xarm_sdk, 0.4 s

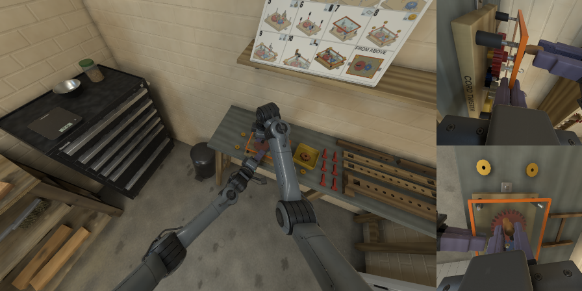R 679 -207 112, 18 -9 -98, 96 -20 20, 18. L 615 -224 65, 76 -65 1, 0 1 100, 6. Base. Head 0 56. Camera 231 0 707, 56 0 -83, 0 -100 0
right.set_servo_cartesian([679.5, -206.8, 111.5, 168.5, 2.8, 77.4])
right.set_gripper_position(166)
left.set_servo_cartesian([615.1, -223.8, 64.6, 89.7, 0.2, 49.6])
left.set_gripper_position(52)
base.move(0.0, 0.0, 0.0)
head.move(-0.1, 56.0)

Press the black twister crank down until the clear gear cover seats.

right.set_servo_cartesian([685.6, -207.9, 111.5, 168.3, 1.5, 72.5])
left.set_servo_cartesian([616.1, -223.8, 65.5, 88.9, 0.2, 49.6])
left.set_gripper_position(0)
base.move(-0.1, 0.0, 0.0)
